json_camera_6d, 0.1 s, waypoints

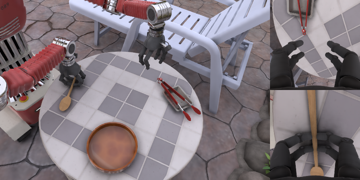R -316 -34 938, -8 63 77, 99 14 -1, 6, tips 18 -12 129, 18 10 129, -18 11 130, -18 -11 130. L 80 -133 855, -4 67 74, -81 41 -42, 61, tips 18 39 147, 18 -38 147, -18 -38 147, -18 38 147. Camera 1092, 8 -62 -78
{"right": {"position": [-0.316, -0.034, 0.938], "rotation": [0.108, -0.767, 0.633, 0.991, 0.135, -0.005], "gripper": 0.006, "thumb": [0.018, -0.012, 0.129], "index": [0.018, 0.010, 0.129], "middle": [-0.018, 0.011, 0.130], "ring": [-0.018, -0.011, 0.130]}, "left": {"position": [0.080, -0.133, 0.855], "rotation": [0.585, 0.617, -0.527, -0.810, 0.409, -0.420], "gripper": 0.061, "thumb": [0.018, 0.039, 0.147], "index": [0.018, -0.038, 0.147], "middle": [-0.018, -0.038, 0.147], "ring": [-0.018, 0.038, 0.147]}}

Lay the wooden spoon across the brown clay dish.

{"right": {"position": [-0.314, -0.047, 0.923], "rotation": [0.101, -0.767, 0.634, 0.992, 0.126, -0.005], "gripper": 0.000, "thumb": [0.018, -0.004, 0.124], "index": [0.018, -0.004, 0.121], "middle": [-0.018, -0.004, 0.121], "ring": [-0.018, 0.004, 0.121]}, "left": {"position": [0.081, -0.133, 0.856], "rotation": [0.584, 0.613, -0.532, -0.811, 0.413, -0.415], "gripper": 0.061, "thumb": [0.018, 0.039, 0.147], "index": [0.018, -0.038, 0.147], "middle": [-0.018, -0.038, 0.147], "ring": [-0.018, 0.038, 0.147]}}
